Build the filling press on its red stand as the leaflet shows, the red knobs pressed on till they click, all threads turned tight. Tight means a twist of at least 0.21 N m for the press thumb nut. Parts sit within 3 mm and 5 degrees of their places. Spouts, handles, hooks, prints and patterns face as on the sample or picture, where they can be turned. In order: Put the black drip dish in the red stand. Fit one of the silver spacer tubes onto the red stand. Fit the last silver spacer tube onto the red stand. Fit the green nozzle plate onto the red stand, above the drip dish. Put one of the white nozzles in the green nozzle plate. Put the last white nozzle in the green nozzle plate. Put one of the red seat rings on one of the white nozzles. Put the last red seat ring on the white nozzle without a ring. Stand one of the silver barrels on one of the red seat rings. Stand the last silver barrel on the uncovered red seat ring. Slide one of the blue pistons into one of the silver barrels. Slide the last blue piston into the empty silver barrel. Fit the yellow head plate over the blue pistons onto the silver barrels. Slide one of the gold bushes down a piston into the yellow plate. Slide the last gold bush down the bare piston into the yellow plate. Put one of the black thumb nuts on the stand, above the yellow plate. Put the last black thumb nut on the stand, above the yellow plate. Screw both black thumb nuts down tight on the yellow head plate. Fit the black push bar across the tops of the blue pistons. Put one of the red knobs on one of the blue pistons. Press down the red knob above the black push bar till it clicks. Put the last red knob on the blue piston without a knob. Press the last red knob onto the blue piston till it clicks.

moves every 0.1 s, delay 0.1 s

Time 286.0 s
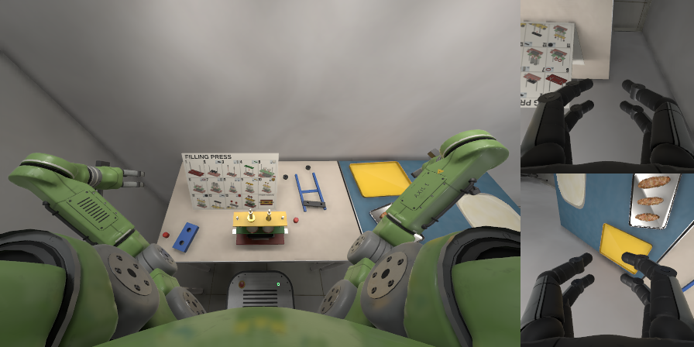C556 R652618331563572530437569465041t519471647i518529647m482528647r482471647e572620267 L386633332499587549400500499041t518529647i518471647m482471646r482529646e433623259

R536454504474487454500
R524448511472488454500
R514444517471488453500
R501443523470489454500
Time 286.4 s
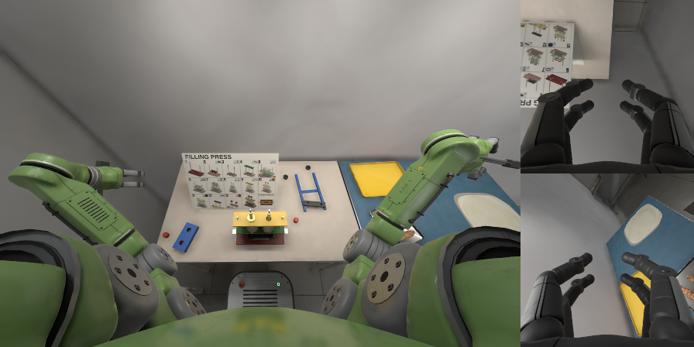C556 R667597334593529524497570429041t519471647i518529647m482528647r482471647e570623269 L386633332499587549400500499041t518529647i518471647m482471646r482529646e433623259

R490444529469489454500
R478448535469490455500
R468454539470491456500
R459463541471492457500
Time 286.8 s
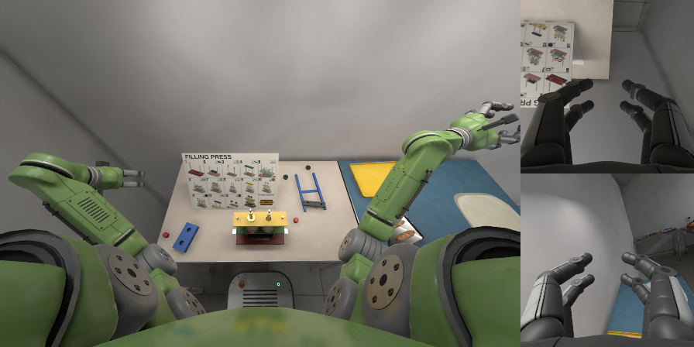C556 R661572348591480537540517410041t519471647i518529647m482528647r482471647e568625270 L386633332499587549400500499041t518529647i518471647m482471646r482529646e433623259

R453470542473492458500
R449479542474492460500
R446487541475493461500
R443496540477493462500
